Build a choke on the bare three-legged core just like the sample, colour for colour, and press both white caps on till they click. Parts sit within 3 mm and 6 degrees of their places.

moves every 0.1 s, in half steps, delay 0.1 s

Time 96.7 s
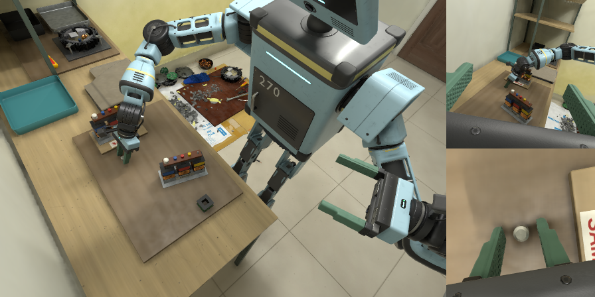C554 R426717387474594477433500575032e458636469 L564599307414507550551502586110e646660306

hold
hold
hold
R506480499500498500500
R515458499
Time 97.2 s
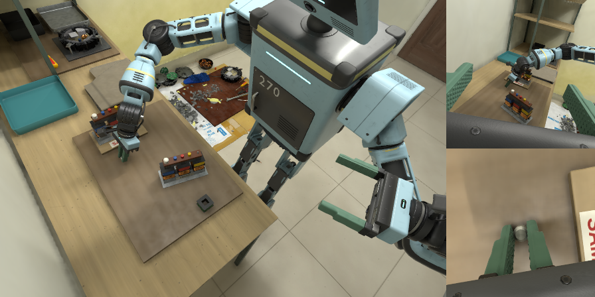C554 R425717387474594477434500575017e458636469 L564599307414507550551502586110e646660306

R538442497500496500500
R563442497500494500500
R580442495500494500500
R588448495500494500500
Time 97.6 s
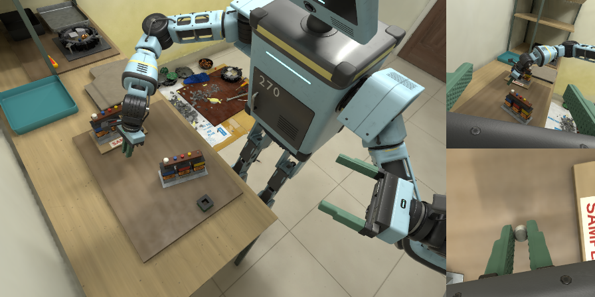C554 R433706386474594476431500573017e457631473 L564599307414507550551502586110e646660306

R592454493502492500500e498478501
R596460492502492499500e496480493
R596460492500494498500
R598462493500494498500
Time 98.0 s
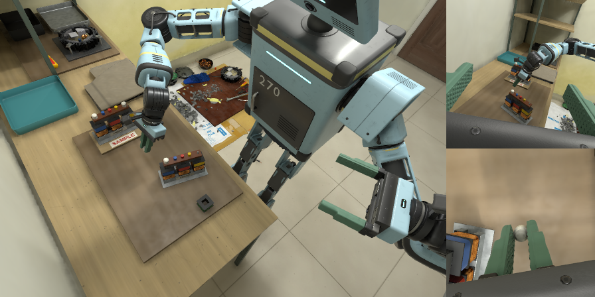C554 R453696385475594475428500569017e456627474 L564599307414507550551502586110e646659306

R595456492500492500500
R596460494500492500500
R596464494500494500500
R596466492500494498500e501490447
